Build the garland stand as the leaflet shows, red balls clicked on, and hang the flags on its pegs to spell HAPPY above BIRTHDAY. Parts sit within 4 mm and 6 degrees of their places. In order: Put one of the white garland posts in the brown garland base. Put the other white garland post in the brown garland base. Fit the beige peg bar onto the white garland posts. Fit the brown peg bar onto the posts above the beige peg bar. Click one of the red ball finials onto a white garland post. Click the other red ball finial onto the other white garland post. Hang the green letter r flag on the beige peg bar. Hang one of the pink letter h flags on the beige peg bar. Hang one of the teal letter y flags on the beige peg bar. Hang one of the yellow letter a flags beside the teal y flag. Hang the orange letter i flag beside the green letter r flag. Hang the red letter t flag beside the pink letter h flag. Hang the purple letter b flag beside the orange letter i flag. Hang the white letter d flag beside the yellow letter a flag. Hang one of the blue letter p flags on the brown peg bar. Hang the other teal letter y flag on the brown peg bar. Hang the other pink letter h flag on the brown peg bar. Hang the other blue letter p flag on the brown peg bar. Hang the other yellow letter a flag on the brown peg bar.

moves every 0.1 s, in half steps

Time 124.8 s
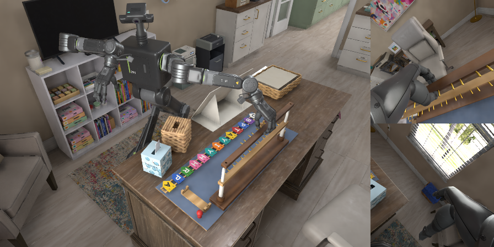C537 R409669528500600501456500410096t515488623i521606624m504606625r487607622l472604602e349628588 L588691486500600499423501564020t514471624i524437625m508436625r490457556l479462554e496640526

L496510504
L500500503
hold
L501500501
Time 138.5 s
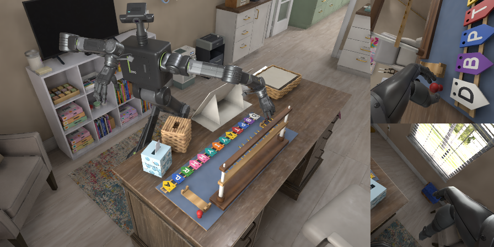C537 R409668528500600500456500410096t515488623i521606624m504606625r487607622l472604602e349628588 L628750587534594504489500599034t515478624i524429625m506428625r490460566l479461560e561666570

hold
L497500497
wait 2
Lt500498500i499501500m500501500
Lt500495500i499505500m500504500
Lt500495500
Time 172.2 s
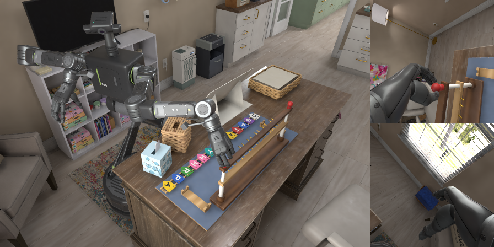C537 R373668491500600501456500410096t515488623i521606624m504606625r487607622l472604602e314628552 L538688436540591509489495599024t515473624i524434625m507434625r490460566l478461560e449659484

Lt500496500i500504500m500505500
Lt500501500i500504500m500505500
Lt500495499i499501500m500502499
Lt501483495i499505498m499506497r500500497l501499498
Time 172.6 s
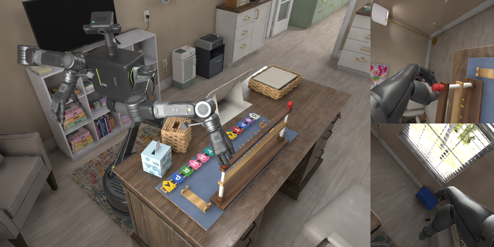C537 R373668491500600501456500410096t515488623i521606624m504606625r487607622l472604602e314628552 L538688436540591509489495599020t515472625i524437625m507439626r490460566l478461560e449659484

Lt503473490i498510496m499510495
Lt503472489i498512496m499513494r500500497l501500497
L499504504499500499500i498513496m499515493r500500497l500500497
L500508503496500499500t502475490r500500497
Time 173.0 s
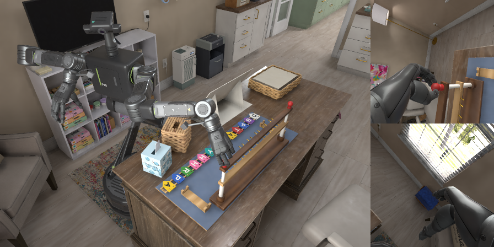C537 R373668491500600501456500410096t515488623i521606624m504606625r487607622l472604602e314628552 L538688436540591509489495599015t516467624i523437625m506437626r490460563l479461557e449659484

L500512503493500499500m500515493r500500497l500500498
L502516504493500499500r500500497l501499498
L502520504494500500500
L502524504493500502500r500499497l500499498
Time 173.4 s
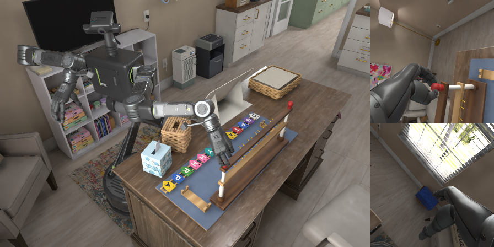C537 R373668491500600500456500410096t515488623i521606624m504606625r487607622l472604602e314628551 L538688436541591504489500599015t514468624i524438625m506438626r490460559l479460554e448659484

L503526503493500502500
L501528501494500500500
L501530501t504474490m500514494r500499499l500499498
hold
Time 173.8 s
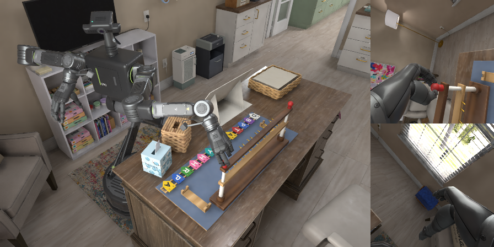C537 R373668492500600500456500410096t515488623i521606624m504606625r487607622l472604602e314628551 L538689437542591500488506599015t513467623i524438625m506437626r490459557l478459552e446660484

L503528500
Lm500515493r499499499
hold
hold
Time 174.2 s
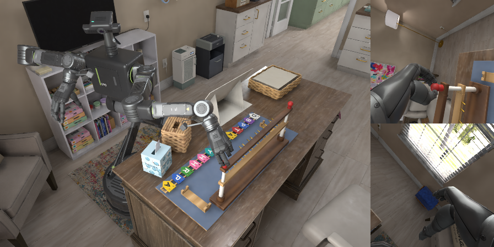C537 R373668492500600500456500410096t515488623i521606624m504606625r487607622l472604602e314628551 L538689436542591499488506599015t512467623i524438625m506437626r490458556l478458551e446660484

L501504499500500500500
hold
hold
hold
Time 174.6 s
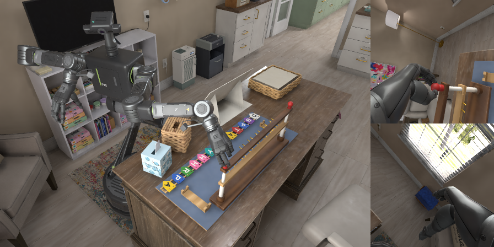C537 R373669491500600501456500410096t515488623i521606624m504606625r487607622l472604602e314628551 L538688436542591499488506599015t513467623i524438625m506437626r490458556l478458551e446660484

hold
hold
L500508503
L500500503
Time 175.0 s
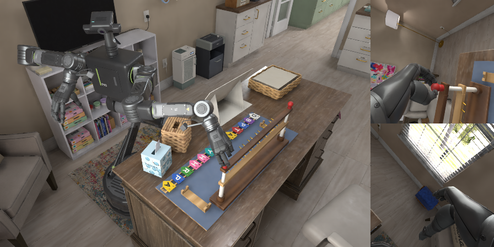C537 R373668491500600500456500410096t515488623i521606624m504606625r487607622l472604602e314628551 L538688436542591499488506599015t513467623i524438625m506437626r490458556l478458551e446660484

hold
L500502503
hold
hold
